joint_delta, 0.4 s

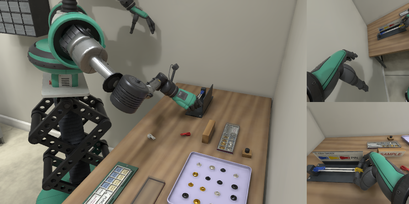R joints 50 62 -74 118 5 -70 145, 529 -235 38, 54 33 -77, 52 -86 -1, 5, tips 17 32 107, 18 60 108, 6 45 64, -10 43 58, -22 41 52. L joints 1 117 24 132 101 -52 36, 421 201 306, 0 1 -100, -94 34 0, 96, tips 15 12 123, 21 -106 124, 4 -106 125, -13 -107 122, -28 -104 102. Torso joints 241. Base. Camera -6 -1142 597, 30 83 -46, 94 -35 -1

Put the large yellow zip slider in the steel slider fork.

R475502503499438524565495t500501498i501496498m500500500r500500499l500500500 L500499499500500500500500 B500500500
